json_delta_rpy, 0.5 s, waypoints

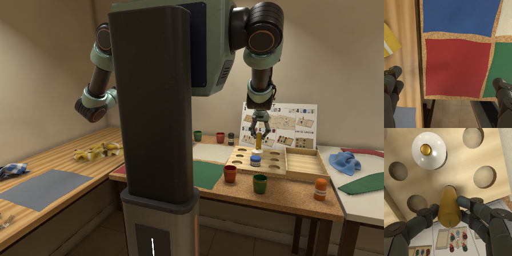R 627 -214 118, 0 0 -100, 33 94 0, 22, tips 0 -19 146, 12 20 147, -12 19 147. L 406 358 223, 0 -1 -100, 0 -100 1, 126, tips 0 75 145, 12 -74 147, -12 -74 147. Base. Camera -592 -282 510, 90 34 -28, 35 -94 -2

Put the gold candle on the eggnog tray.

{"right": {"position": {"x": 1.7, "y": 0.8, "z": -4.7}, "grip": 0.06, "thumb": {"thumb_x": 0.0, "thumb_y": 8.8, "thumb_z": -2.9}, "index": {"index_x": 0.0, "index_y": -5.8, "index_z": -1.9}, "middle": {"middle_x": 0.0, "middle_y": -7.9, "middle_z": -2.2}}, "left": {"position": {"x": 0.0, "y": -0.1, "z": 0.0}, "rotation": {"roll": 0.0, "pitch": -0.1, "yaw": 0.0}}}
